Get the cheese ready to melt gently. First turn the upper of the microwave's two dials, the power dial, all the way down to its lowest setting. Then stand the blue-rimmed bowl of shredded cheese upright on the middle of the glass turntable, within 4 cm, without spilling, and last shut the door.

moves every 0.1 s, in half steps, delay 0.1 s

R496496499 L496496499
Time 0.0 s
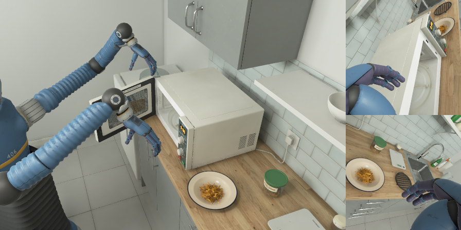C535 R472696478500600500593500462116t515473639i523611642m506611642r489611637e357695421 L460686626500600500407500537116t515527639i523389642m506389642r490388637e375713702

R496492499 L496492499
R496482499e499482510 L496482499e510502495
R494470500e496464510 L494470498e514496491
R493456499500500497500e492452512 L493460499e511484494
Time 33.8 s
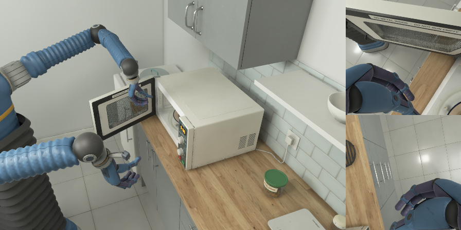C535 R472681434556544570484589458046t515511644i523572643m505572642r490573638e324649387 L465706593570570516571429501020t515476645i523441642m506441643r490440637e387652687

L383436517495526517500e455504548
L381452523495524517500e452514551
L380464530497522519500e451524553
L382472537495522517500e445530553
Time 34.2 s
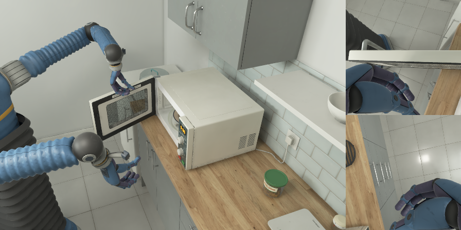C535 R471681434556544570484589458046t515511644i523572643m505572642r490573638e324649387 L443697596564577504577437492020t515476645i523441642m506441643r490440637e379654696

L384484544497522516500e441538555
L385496551495520514500e435550555
L388504553497516513500e432558555
L394518553497516513500e429564552
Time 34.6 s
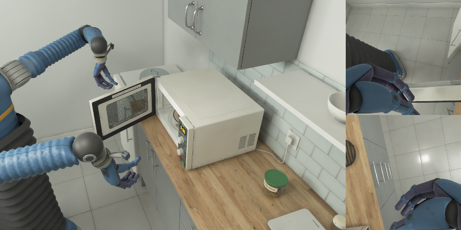C535 R472681434556544570484589458046t515511644i523572643m505572642r490573638e324650387 L419695605555583492581444482020t515475645i523441642m506441643r490440637e365662708

L405530547498516511500
L437552529499512510500
L468574509499506507500
L493576493
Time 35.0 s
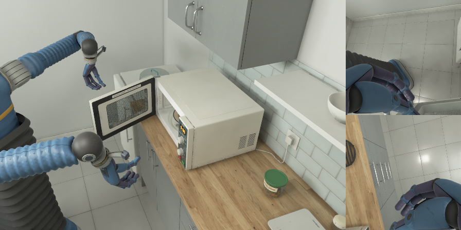C535 R471681434556544570484589457046t515511644i523572643m505572642r490573638e324650387 L403704613549586486582449475020t515476645i523441642m506441643r490440637e351675718

L502564489
R497496497 L502534491
hold
hold
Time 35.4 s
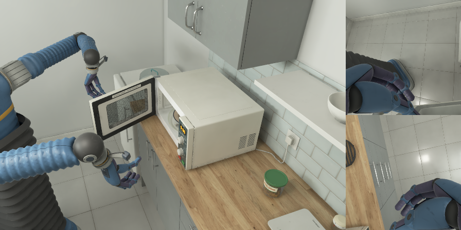C535 R472681434556544570483589458046t515511644i523572643m505572642r490573638e324650387 L404716612548587486583450475020t515476645i523441642m506441643r490440637e350678719

hold
R496496499
L499498499
L500498497i500502500m500503500r500501500
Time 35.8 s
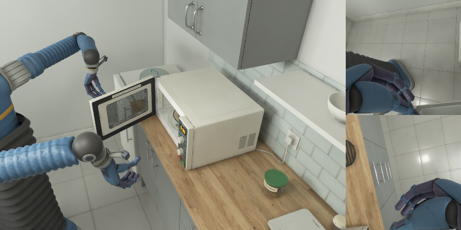C535 R471681434556544570484589458046t515511644i523572643m505572642r490573638e324650387 L403716612548587485583450475020t515476645i523441642m506441643r490440637e350678719

L511496488500502500500t500496499i500505500m500506499r500505500
L521494476i500505500
L526496467t500496500i500505500m500506500r500505500
L526496464t500495500i500505500m500505500r500505500
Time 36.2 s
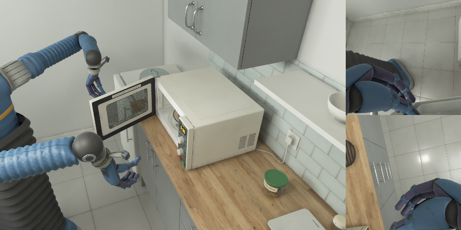C535 R472681434556544570483589457046t515511644i523572643m505572642r490573638e324650387 L407716609548587485583450474010t515471644i523446642m506446642r490445637e353676717

L529496459500496497500t500495499i500505500m500505500r500505500e546462469
L532498451498492493500i500506500m500505500r500505500
L542496444498488490500t499496499i500505500m500505500r500505500
L552498439498486490500t500499500i499501500m500501500r500504500
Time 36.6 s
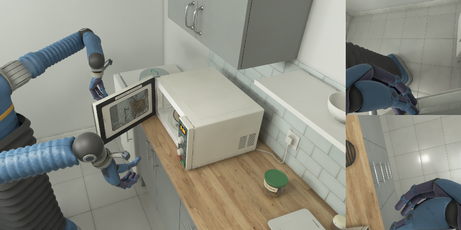C535 R472681434556544570483589458046t515511644i523572643m505572642r490573638e324650387 L414716600551585487582448477000t516465644i524452643m506452642r490451637e363668711

L564498434496486489500t501483498i497509496m500504498r500503500
L574500432496484489500t500489499i498506497m500503498
R496498499 L580500434498484487500t500496500i500503499m500501500e568460432
L586498440498484487500m500502500e563460432
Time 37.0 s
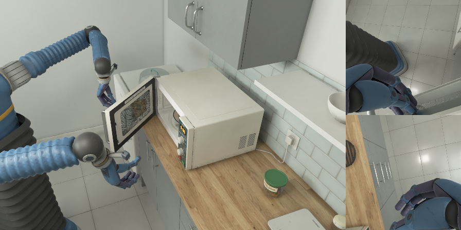C535 R472681434556544570483589458046t515511644i523572643m505572642r490573638e324650387 L430716586558581492580442488000t515462643i523453642m506453642r490454637e376660700

L590496446498484485500
L592498453498484485500
L595498462499484486500e549484439
L597498469499484486500i499503499e545484441
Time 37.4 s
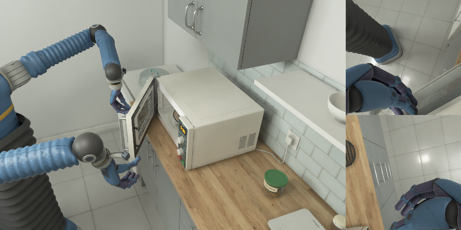C535 R472681434556544570483589458046t515511644i523572643m505572642r490573638e324649387 L450717575566575499575434498000t515463644i523453643m506454643r490454637e388654686

L593498476501484487500e539488447
L587498486499484489500e535492448
L579498492499486489500
L571498496501488490500
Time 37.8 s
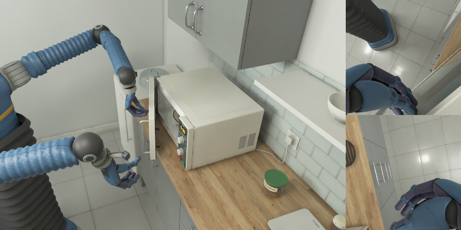C535 R472681434556544570483589458046t515511644i523572643m505572642r490573638e324649387 L470717571571570507570428506000t515463644i523453643m506454643r490454637e396651675

L562496499501490490500
L554496500502492491500
L546496503501494493500e515496474
L536496502501494493500
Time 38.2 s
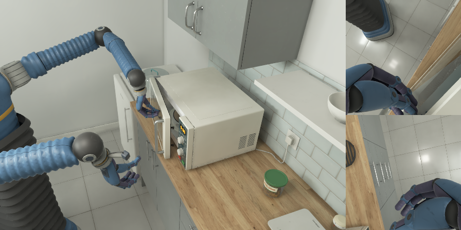C535 R472681434556544570483589457046t515511644i523572643m505572642r490573638e324649387 L484717572574566513565424510000t515463644i523453643m506454643r490454637e400651669

L529496504501494496500
L523498504501496496500
L521496503501496496500
L521496503
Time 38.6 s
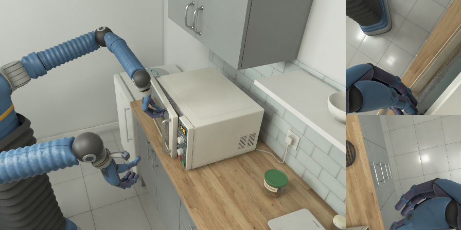C535 R472681434556544570483589458046t515511644i523572643m505572642r490573638e324649387 L491717573576563516562422512000t515463644i523453643m506454643r490454637e402650666

L521496503500496497500
L520498504500496497500t502474495i496514493m499507496
L517498505t505450484i493525485m499514492
L513500503501498499500t505450482i493526484m499515491
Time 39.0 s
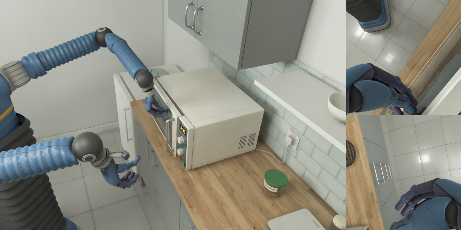C535 R471681434556544570484589458046t515511644i523572643m505572642r490573638e324649387 L495717574577562518560421514000t515459643i523453643m506453643r490454637e403650664

Lt502482495i498512494m499507496
Lt500508499i501500500m497502500
Li500499501m497501501
hold
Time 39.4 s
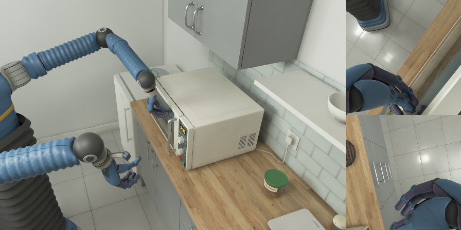C535 R472681434556544570483589458046t515511644i523572643m505572642r490573638e324649387 L497718574577561519560421514000t515458642i526453643m505453643r490454637e403651664

Lt500505499
Li500501500
L499496499
hold
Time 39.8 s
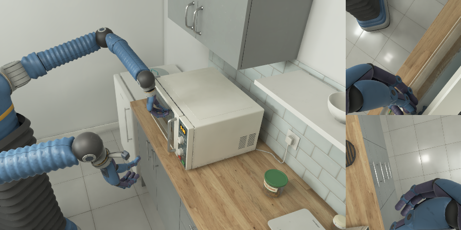C535 R471681434556544570484589458046t515511644i523572643m505572642r490573638e324649387 L497717574577561519560421514000t516460643i525452644m505453644r490454637e403651664

hold
hold
hold
L465490485t500505499
L433484473t500509500i500497500m500496500r500496501e497488500
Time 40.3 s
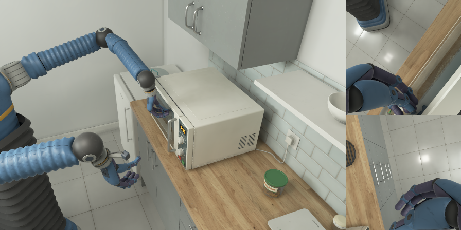C535 R472681434556544570483589458046t515511644i523572643m505572642r490573638e324649387 L495717573577561519560421514000t516459643i525452644m505453644r490454637e403650664

L411478461t500519500i500488500m500486500r500487501e496482499
L405476459t500526500i499480499m500482500r500478500e497484497
L413480463500500500500t499524500i499482499m500481499r500483499e500490494
L429484472i499489499r500488499e501492493
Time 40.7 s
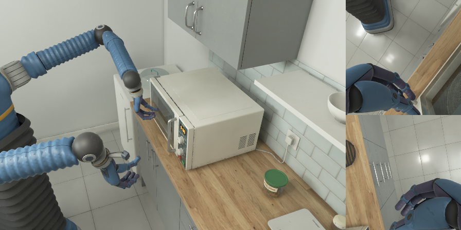C535 R471681434556544570484589458046t515511644i523572643m505572642r490573638e324649387 L478713566577561519559421514022t516475644i525437643m505438644r490438638e402647665

L459490483t499509499m501495499
Li499499500r500498500
Lt500502500i499500500
L497496500t499501500i499501500
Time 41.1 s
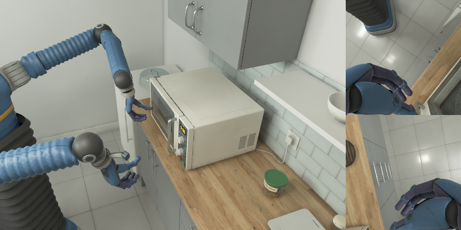C535 R472681434556544570483589458046t515511644i523572643m505572642r490573638e324650387 L471712563577561519559421514040t515485644i524430643m506430642r490430637e401646665

hold
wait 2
L496494496
L495496493
hold
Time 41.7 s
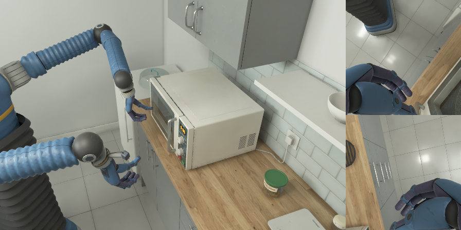C535 R471681434556544570484589458046t515511644i523572643m505572642r490573638e324649387 L471712563577561519559421514040t515486644i523431643m506430642r490430637e401646665

hold
hold
hold
hold
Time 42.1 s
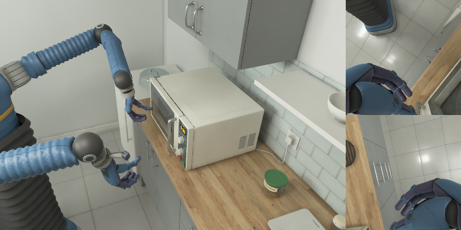C535 R472681434556544570483589458046t515511644i523572643m505572642r490573638e324649387 L471712563577561519560421514040t515486644i523431643m506430642r490430637e401646665

hold
hold
hold
hold
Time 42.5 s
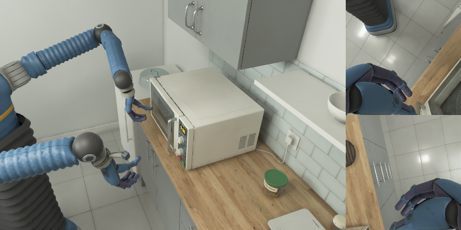C535 R472681434556544570484589458046t515511644i523572643m505572642r490573638e324649387 L471712563577561519560421514040t515486644i523431643m506430642r490430637e401646665

hold
hold
hold
hold
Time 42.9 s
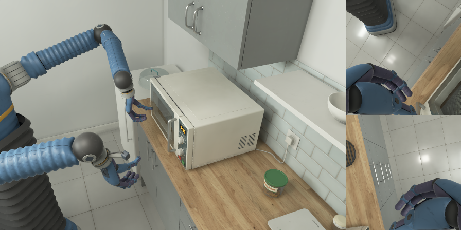C535 R472681434556544570483589458046t515511644i523572643m505572642r490573638e324649387 L471712563577561519560421514040t515486644i523431643m506430642r490430637e401646665

done
